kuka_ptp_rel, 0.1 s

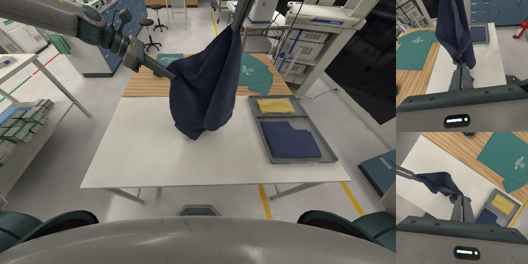R joints 134 30 -110 92 -63 77 31, 649 -123 1388, 29 15 -94, 44 -90 0, 4. L joints 136 37 -147 109 -3 27 -78, 614 107 1236, 17 -73 -67, -98 -22 -1, 4. Torso joints 820. Base. Head 0 54. Camera 129 0 1534, 58 0 -82, 0 -100 0

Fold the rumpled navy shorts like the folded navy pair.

R: PTP_REL {A1 -0.68, A2 0.78, A3 0.77, A4 -0.03, A5 0.18, A6 0.13, A7 -3.81}
R: GRIP(6.0)
L: PTP_REL {A1 0.65, A2 -0.62, A3 0.37, A4 -1.60, A5 -1.72, A6 2.75, A7 1.82}
L: GRIP(5.5)
